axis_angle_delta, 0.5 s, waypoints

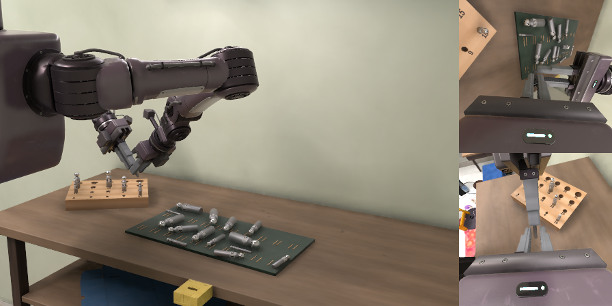R 518 -9 149, 12 70 -70, 99 -17 0, 16. L 523 20 159, -12 -69 -71, -12 -70 70, 7. Base. Camera -659 -928 586, 85 45 -25, 47 -88 2

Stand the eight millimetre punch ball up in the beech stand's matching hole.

right position: 4.6 -6.8 -6.3; rotation: -0.99 0.14 0.05 31.4
left position: 1.9 8.5 -3.9; rotation: 0.98 -0.13 0.11 31.3; gripper: 0.0
base: 0.0 0.0 0.0
